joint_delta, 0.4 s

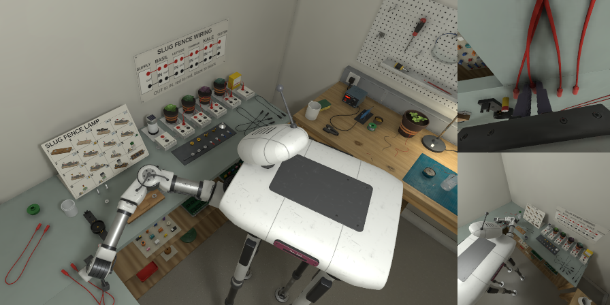R joints -14 102 -108 91 -108 87 -61, 664 435 866, 53 -11 -84, 21 98 0, 11. Torso joints 616. Base. Camera 51 642 2166, 24 -61 -76, -88 -46 9

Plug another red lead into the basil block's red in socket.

R502511509502512507493489
